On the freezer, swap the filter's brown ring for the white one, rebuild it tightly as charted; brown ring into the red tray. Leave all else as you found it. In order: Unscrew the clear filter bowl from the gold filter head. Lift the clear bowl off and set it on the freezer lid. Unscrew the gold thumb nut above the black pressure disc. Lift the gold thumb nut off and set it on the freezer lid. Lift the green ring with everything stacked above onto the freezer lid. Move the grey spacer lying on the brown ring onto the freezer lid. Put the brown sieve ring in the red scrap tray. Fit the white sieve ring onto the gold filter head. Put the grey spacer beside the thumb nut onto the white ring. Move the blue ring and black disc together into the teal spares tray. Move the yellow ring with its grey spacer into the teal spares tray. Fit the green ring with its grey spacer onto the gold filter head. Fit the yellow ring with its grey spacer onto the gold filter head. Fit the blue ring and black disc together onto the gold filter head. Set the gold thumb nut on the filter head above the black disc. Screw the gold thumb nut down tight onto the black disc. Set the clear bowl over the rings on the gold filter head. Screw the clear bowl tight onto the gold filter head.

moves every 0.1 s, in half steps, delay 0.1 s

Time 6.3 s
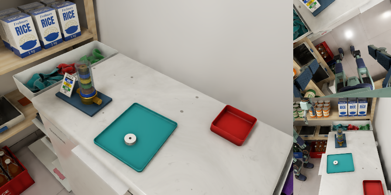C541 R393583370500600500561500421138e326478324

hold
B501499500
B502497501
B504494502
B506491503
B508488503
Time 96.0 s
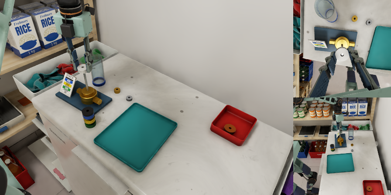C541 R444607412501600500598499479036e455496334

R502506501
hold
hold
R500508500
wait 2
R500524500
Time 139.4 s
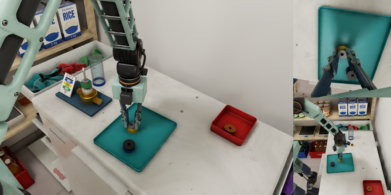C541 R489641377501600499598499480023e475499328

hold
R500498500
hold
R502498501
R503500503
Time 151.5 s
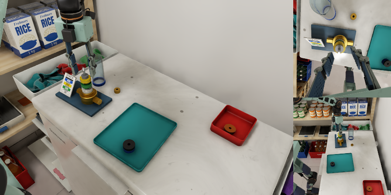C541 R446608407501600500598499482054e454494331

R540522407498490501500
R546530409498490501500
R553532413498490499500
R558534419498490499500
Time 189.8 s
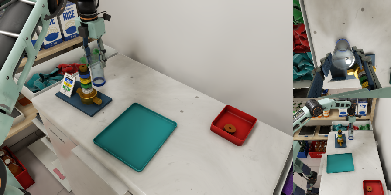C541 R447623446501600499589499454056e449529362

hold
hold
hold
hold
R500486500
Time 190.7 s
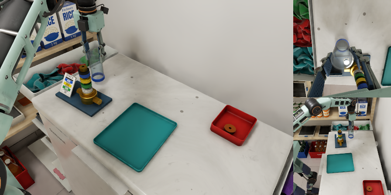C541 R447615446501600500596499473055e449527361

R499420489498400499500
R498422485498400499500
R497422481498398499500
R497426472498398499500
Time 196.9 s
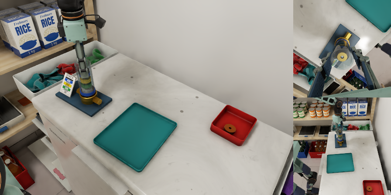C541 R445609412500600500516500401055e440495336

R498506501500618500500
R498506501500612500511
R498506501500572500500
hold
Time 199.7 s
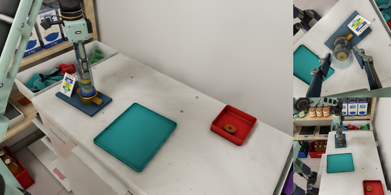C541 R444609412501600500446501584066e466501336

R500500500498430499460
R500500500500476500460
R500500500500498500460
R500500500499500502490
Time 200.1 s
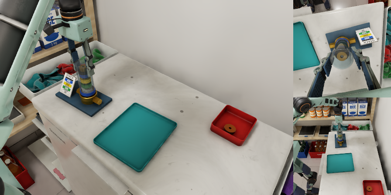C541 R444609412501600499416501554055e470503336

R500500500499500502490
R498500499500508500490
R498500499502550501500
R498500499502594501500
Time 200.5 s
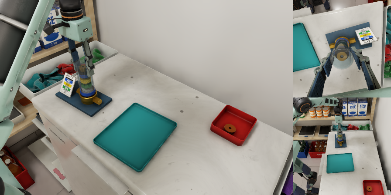C541 R444609412501600499420501559055e470503337

R498500499502614501500
R498500499502618499500
R498500499502618499500
R498500501502616499500
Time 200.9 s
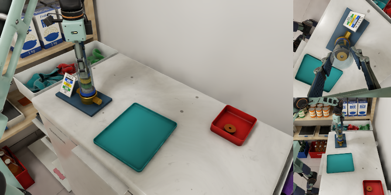C541 R444609412500600498491502600055e463500336

R498500501502616499500
R498500501503618497500
R498500501503618497500
R498500501503618497500
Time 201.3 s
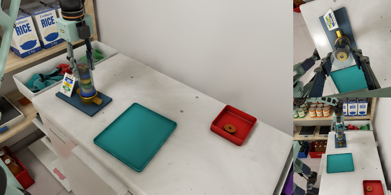C541 R445609412500600498571502571055e456498336

R498500501503618497500
R499500502503616497500
R499500502504616495500
R499500502502618494500
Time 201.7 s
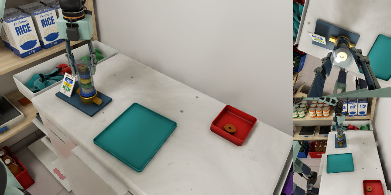C541 R444610412499600499600501491055e450496336

R499500504502618494500
R499500502499618496500
R499500502499618496500
R499500502499616496500
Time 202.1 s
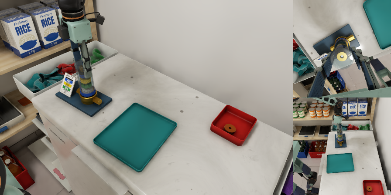C541 R444610412499600500556501417055e443495336

R501500502499618498500
R501500502499618498500
R501500502499616498500
R502500501498610499511
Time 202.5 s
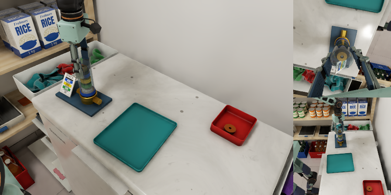C541 R444610412500600501473501404055e437495336

R502500501498570499500
R500500500498526499500
hold
hold
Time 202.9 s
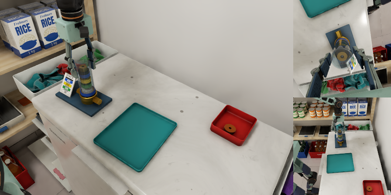C541 R445610413501600500436500423066e433496337

hold
R500500500500452500500
R500500500500402500500
R502500501498384499500
R502500501498384499500
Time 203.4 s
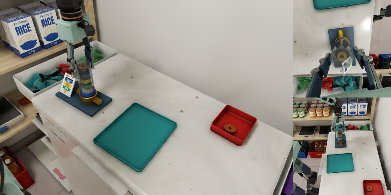C541 R444610412501600500466500406066e435496337

R500500500499384502500
R501500498499384502500
R501500498500382500500
R500500500498384499500
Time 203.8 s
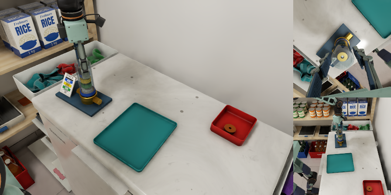C541 R445610412500600500551499414066e442496336

R499500502498384499500
R500500500498382499500
R500500500499380502500
R500500500499382502500
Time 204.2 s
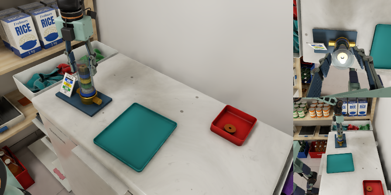C541 R444610412501600499599499484066e448496336

R502500501498384499500
R500500500498382499500
R500500500500382500500
R500500500499382502500
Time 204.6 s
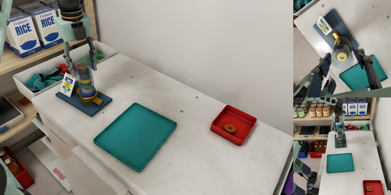C541 R444610412501600499575500566066e454497336

R500500500498382501500
R500500500498384499500
R500500500500384500500
R498500499500382500500
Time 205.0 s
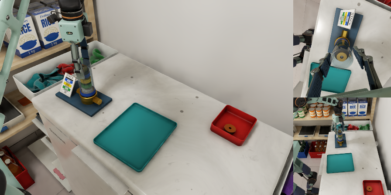C541 R444610412501600499497501600066e461499336

R500500500498382499500e541520503
R500502500498392499460
R502500501499432502460
R500500500499476502460
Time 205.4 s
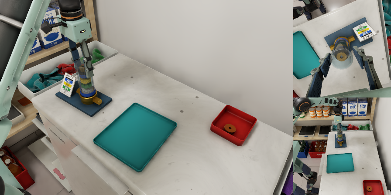C541 R444610412501600499422501563064e469503336

R498500499500496500460
R498500499500500500490
R498500499500502500490
R500500500500510500490
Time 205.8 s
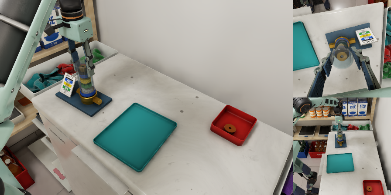C541 R444610412501600500416501554055e470503336

R498500499500548500500
R498500499500592500500
R498500499500614500500
R498500499502618499500
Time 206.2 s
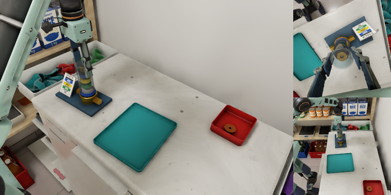C541 R444610412500600499440501580055e467502336

R498500499502616499500
R498500501502618499500
R498500501502618501500
R498500501502618499500
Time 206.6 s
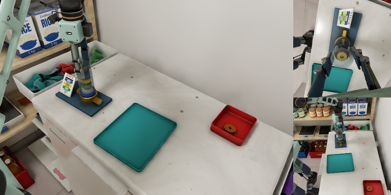C541 R444610412501600499523501597055e460499336

R498500501502618499500
R498500501502616499500
R498500501503618497500
R499500504503620497500
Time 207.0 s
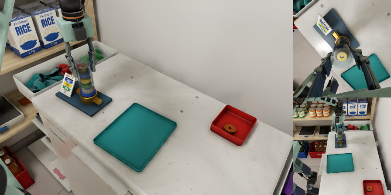C541 R444610412500600498589501545055e453497336

R499500504503618497500
R499500504503616497500
R499500504501618496500
R499500502501618496500
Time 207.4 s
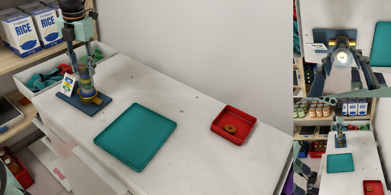C541 R444610412499600499591501459055e447496336

R499500502499616496500
R501500502499616496500
R501500502499618498500
R501500502499618498500
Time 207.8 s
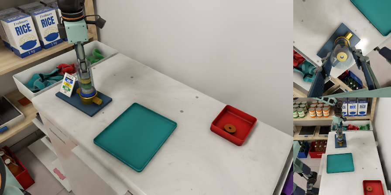C541 R444610412500600500527500404055e440495336

R501500502499618498500
R502500501498610499511
R502500501498568499500
R500500500498526499500
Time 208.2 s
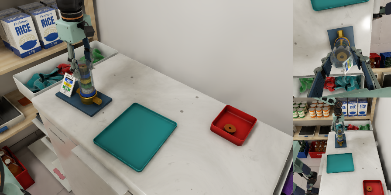C541 R445610412500600500445500417058e434496337

hold
R501500498500492500500
R501500498500450500500
R502500501500406500500
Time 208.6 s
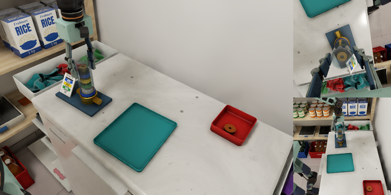C541 R444610412500600500437500422066e433496337

R500500500500388500500
R500500500498384499500
R500500500498382499500
R500500500500380500500
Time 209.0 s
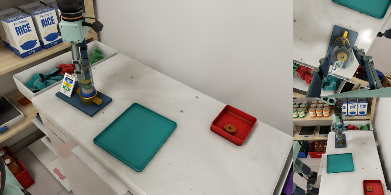C541 R444610412501600499509499400066e438496337

R500500500499384502500
R500500500498382501500
R502502501498384499500
R500500500500382500500
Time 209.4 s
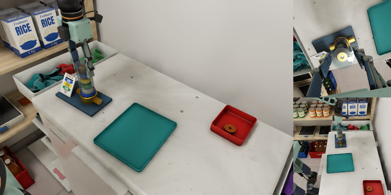C541 R444610412501600499583499444066e445496336

R500500500500384500500
R500500500498384499500
R500500500498382501500
R500500500499384502500
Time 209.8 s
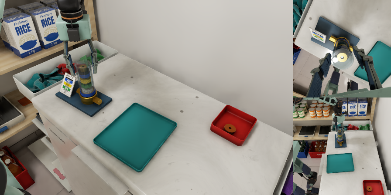C541 R444610412501600499596499528066e451497336

R500500500500384500500
R500500500498380499500
R500500500498382499500
R500500500498384501500
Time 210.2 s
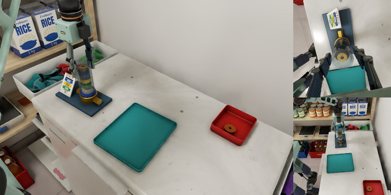C541 R444610412501600499540500592066e458498336

R500500500498384501500
R500502500500382500500
R500502500500384500500
R500500500500390500460
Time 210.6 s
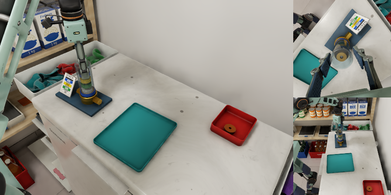C541 R444610412501600499455501589066e465501336

R500500500499430502460e529514502
R501500498498474499460
R500500500500496500460
R500500500500502500490
